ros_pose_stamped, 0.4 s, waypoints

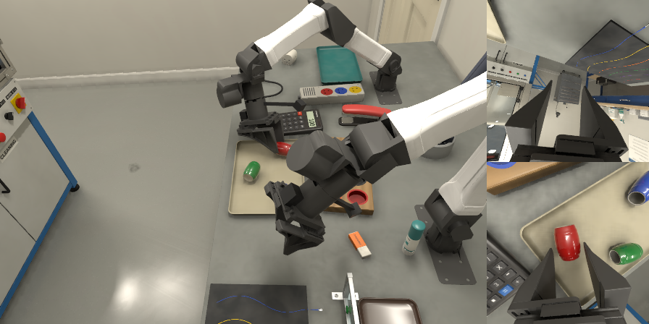R 413 10 28, -16 38 -91, 32 89 31, 51. L 398 373 118, 69 18 -70, -26 96 -1, 51. Camera 393 753 707, 12 -70 -70, -99 -7 -10
right_pose: {position: {x: 0.4126, y: 0.0097, z: 0.0282}, orientation: {x: -0.146, y: -0.967, z: -0.179, w: 0.108}}
right_gripper: {position: 0.0512}
left_pose: {position: {x: 0.3981, y: 0.3732, z: 0.1184}, orientation: {x: -0.124, y: 0.913, z: 0.046, w: 0.386}}
left_gripper: {position: 0.0508}

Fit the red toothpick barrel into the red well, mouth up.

right_pose: {position: {x: 0.4120, y: 0.0106, z: 0.0279}, orientation: {x: -0.146, y: -0.967, z: -0.177, w: 0.107}}
right_gripper: {position: 0.0265}
left_pose: {position: {x: 0.3981, y: 0.3732, z: 0.1185}, orientation: {x: -0.124, y: 0.913, z: 0.046, w: 0.386}}
